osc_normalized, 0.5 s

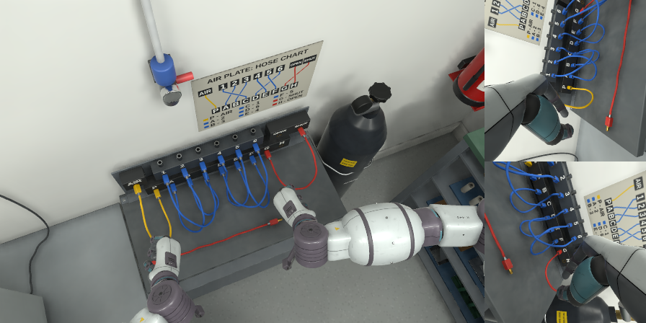R 617 -162 929, 21 -54 -81, 95 30 5, 7, tips 21 38 153, 24 77 155, 8 54 93. L 618 288 930, 34 50 -80, -84 55 -1, 7, tips 21 -39 153, 24 -78 155, 8 -55 93. Base. Camera 347 153 2059, 36 -17 -92, -37 -93 2

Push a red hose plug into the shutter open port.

[-0.150, 0.098, -0.323, -0.006, -0.002, -0.353, 0.89, 0.000, 0.000, 0.000, 0.000, 0.000, 0.000, 0.000, 0.000, 0.000, -0.154, 0.309, -0.321, -0.046, -0.043, 0.568, 0.88, 0.000, 0.000, 0.000, 0.000, 0.000, 0.000, 0.000, 0.000, 0.000, 0.000, 0.000, 0.000]
